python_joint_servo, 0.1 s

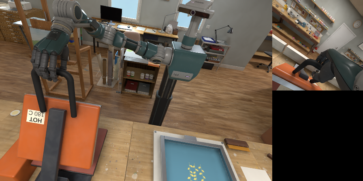R joints -34 108 60 69 101 -66 -6, 566 -531 556, 25 -1 -97, 97 0 26, 34, tips 15 22 124, 21 71 125, 4 71 125, -12 71 122, -27 73 109. Torso joints 853. Camera 932 -268 836, -79 0 -62, -10 99 13
arm.servo_j([-0.585, 1.883, 1.041, 1.196, 1.755, -1.159, -0.113])
arm.gripper.move(0.034)
arm.move_thumb(0.015, 0.022, 0.124)
arm.move_index(0.021, 0.071, 0.125)
arm.move_middle(0.004, 0.071, 0.125)
arm.move_ring(-0.012, 0.071, 0.122)
arm.move_little(-0.027, 0.073, 0.109)
torso.move(0.853)

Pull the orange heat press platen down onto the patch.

arm.servo_j([-0.588, 1.887, 1.040, 1.189, 1.758, -1.156, -0.118])
arm.gripper.move(0.027)
arm.move_thumb(0.015, 0.024, 0.124)
arm.move_index(0.021, 0.067, 0.125)
arm.move_middle(0.004, 0.066, 0.125)
arm.move_ring(-0.012, 0.066, 0.122)
arm.move_little(-0.027, 0.068, 0.109)
